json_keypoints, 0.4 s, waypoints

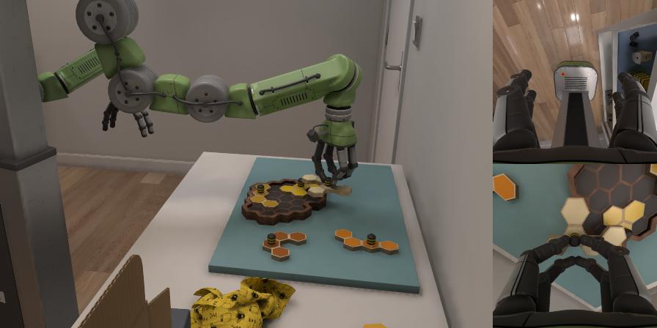R 276 -681 98, 0 0 -100, 47 88 0, 12, tips 18 -14 146, 18 14 146, -18 6 142, -18 -5 143. L 389 17 97, 0 0 -100, 0 -100 0, 126, tips 18 74 147, 18 -74 147, -18 -74 147, -18 74 147. Base. Camera -837 -947 579, 85 38 -37, 41 -91 0
{"right": {"points": [275.5, -680.5, 217.6, 268.3, -695.2, 97.7, 283.3, -667.1, 97.6], "thumb": [18.3, -13.6, 145.9], "index": [18.4, 14.2, 145.8], "middle": [-18.4, 5.5, 142.4], "ring": [-18.4, -5.3, 142.6]}, "left": {"points": [389.3, 16.3, 217.4, 389.0, -56.5, 97.3, 389.0, 89.6, 97.6], "thumb": [18.4, 74.0, 146.6], "index": [18.4, -74.1, 146.5], "middle": [-18.4, -74.1, 146.5], "ring": [-18.4, 74.1, 146.5]}, "base": [0.0, 0.0, 0.000]}

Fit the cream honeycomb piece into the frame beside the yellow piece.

{"right": {"points": [254.1, -651.5, 217.5, 244.6, -655.4, 97.5, 262.8, -647.3, 97.4], "thumb": [18.2, 3.0, 138.3], "index": [17.9, -8.3, 135.3], "middle": [-18.4, -7.0, 135.9], "ring": [-18.4, 8.2, 135.6]}, "left": {"points": [389.0, 16.7, 217.3, 388.9, -56.3, 97.2, 388.9, 89.8, 97.3]}, "base": [0.0, 0.1, 0.000]}
